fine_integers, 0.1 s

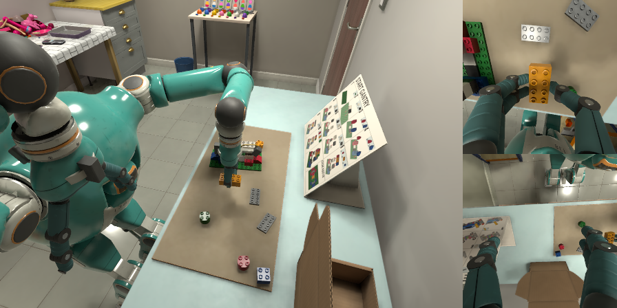R 311 -231 1117, 0 0 -100, 0 100 0, 126, tips 0 -75 146, 12 74 147, -12 74 147. L 442 89 906, 0 3 -100, 13 -99 -3, 26, tips 0 21 145, 12 -22 146, -12 -22 146. Base. Camera 562 -395 1454, -17 72 -67, 97 25 2
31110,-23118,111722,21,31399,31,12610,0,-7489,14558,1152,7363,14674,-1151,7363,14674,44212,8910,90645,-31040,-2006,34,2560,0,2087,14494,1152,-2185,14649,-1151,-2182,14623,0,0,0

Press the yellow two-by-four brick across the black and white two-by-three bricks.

31104,-23117,111726,22,31400,13,12610,0,-7487,14559,1151,7360,14675,-1152,7360,14675,43607,13965,91454,-30970,-2114,83,1090,0,-104,13601,1151,-334,14042,-1151,-336,14013,-4,8,-3
